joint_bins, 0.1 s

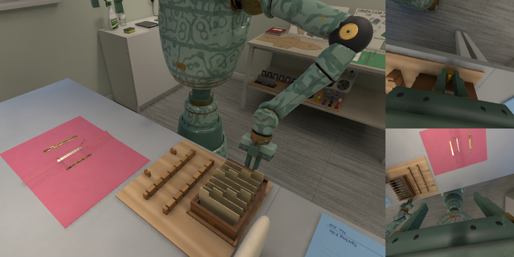R joints 128 17 -99 92 -94 111 -143, 410 -35 1269, 0 0 -100, 0 -100 0, 110. L joints 49 80 -110 110 29 -37 89, 259 432 781, 26 2 -96, -6 100 1, 17. Torso joints 410. Base. Camera 802 623 1389, -60 -51 -62, -65 76 0

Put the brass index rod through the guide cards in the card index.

128 128 128 128 128 128 128 255 130 126 128 126 133 128 124 0 128 128 128 128
